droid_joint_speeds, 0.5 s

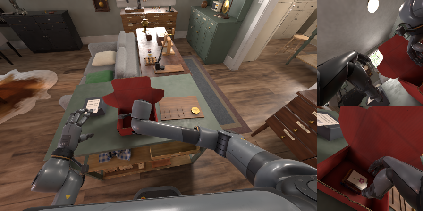R joints 39 20 -65 102 7 -84 73, 522 71 94, 1 2 -100, 100 8 1, 56, tips 17 11 124, 27 83 125, 6 84 125, -16 84 122. L joints -46 17 -2 130 -29 11 45, 425 290 192, 82 -12 -57, -56 8 -83, 96, tips 17 13 122, 29 -106 123, 6 -107 125, -18 -107 121. Torso joints 699. Base. Head -4 50. Camera 128 -5 649, 64 -4 -77, -7 -100 0

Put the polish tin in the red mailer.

[-0.22, 0.31, 0.26, 0.33, -0.05, -0.31, 0.20, 0.25, 0.000, 0.000, 0.000, 0.000, 0.000, 0.000, 0.000, 0.003, 0.000, -0.001, 0.006, -0.001, 0.00, 0.00, 0.00, -0.01, 0.00, 0.00, 0.00, 0.00, 0.000, 0.000, 0.000, 0.000, 0.000, 0.000, 0.000, 0.000, 0.000, 0.000, 0.000, 0.000, 0.001, 0.000, 0.000, 0.000, 0.00, 0.00]
